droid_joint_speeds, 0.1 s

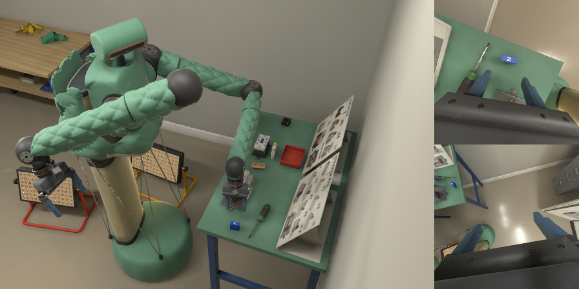R joints 131 16 59 138 -112 -92 31, 104 -660 521, 41 -15 -90, -22 -97 6, 110. L joints 73 7 -94 102 -114 70 2, 603 -288 101, 7 -30 -95, -99 6 -9, 66. Torso joints 797. Base. Camera 748 -1362 1534, -15 71 -69, 98 18 -3

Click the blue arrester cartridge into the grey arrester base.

[0.00, 0.00, -0.01, 0.00, -0.01, 0.00, -0.01, 0.00, -0.15, -0.17, 0.06, -0.33, 0.21, -0.12, -0.14, 0.40, 0.000, 0.000, 0.000, 0.00]
